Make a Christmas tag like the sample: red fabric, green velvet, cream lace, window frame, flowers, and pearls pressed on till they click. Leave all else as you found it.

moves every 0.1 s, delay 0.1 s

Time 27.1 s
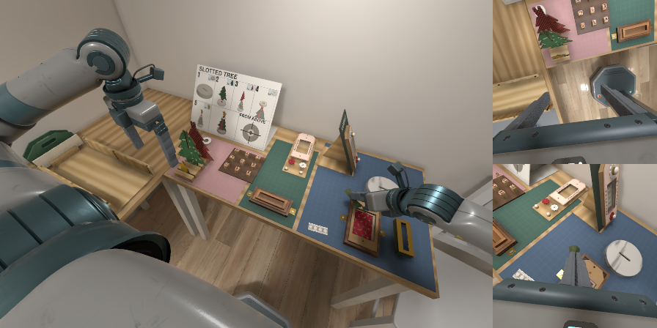C549 R594648344494581558599500510002e652581241 L436603351500600500586500450128e361566325

R516499461500531500500e498515488
R515500462500530500500
R511506468500525499500
R508513477500518499500
R504521487
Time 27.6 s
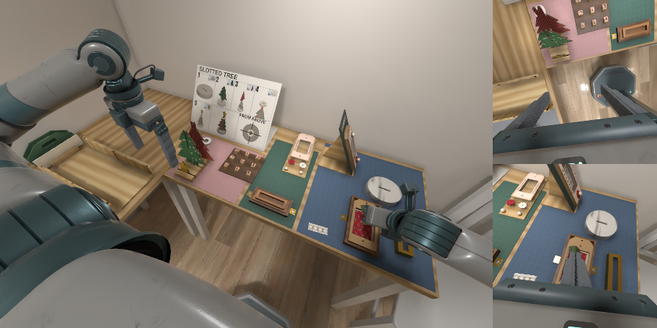C549 R600649329519581556595501467002e651589235 L436604351500600500586500449128e361566325

R502525494500504500500
R501525497
R501520498
R500515498e497505500
R500511499
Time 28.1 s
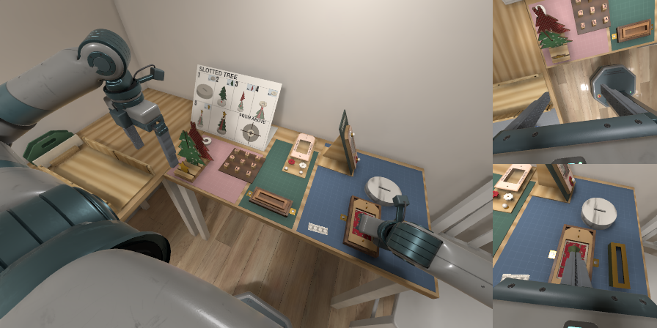C549 R601659327522581555593500462002e648597233 L436604351500600500586500450128e361566325

R500506499
hold
hold
hold
R500499499500500500500
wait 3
R500500499500500500524
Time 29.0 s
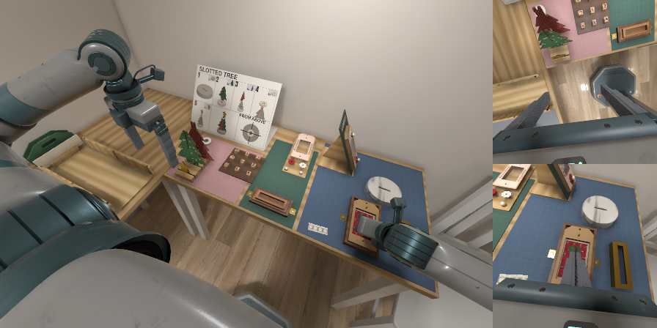C549 R601660327522580555592500462002e648597233 L436604351500600500586500450128e361566325

R500502498
R500503498
hold
R500503498499500501500
hold
